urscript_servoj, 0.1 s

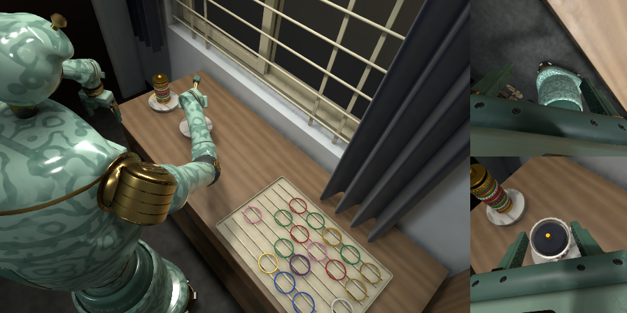R joints 51 3 -45 69 38 -62 -150, 659 16 160, 64 37 -68, 50 -87 0, 70. L joints 80 60 -91 115 103 -94 95, 423 279 165, 1 0 -100, 17 -98 0, 110. Torso joints 319. Base. Camera -132 -501 980, 58 23 -78, 42 -90 5
servoj([0.8904, 0.0534, -0.7933, 1.2023, 0.6659, -1.0758, -2.6197]) # right
rq_move(93) # right
servoj([1.3971, 1.0463, -1.5911, 2.0015, 1.7901, -1.6423, 1.6514]) # left
rq_move(0) # left
set_torso([0.319])
set_base([0.000, 0.000, 0.0000])

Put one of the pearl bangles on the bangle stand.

servoj([0.8837, 0.0526, -0.8025, 1.1806, 0.6537, -1.0416, -2.6290]) # right
rq_move(99) # right
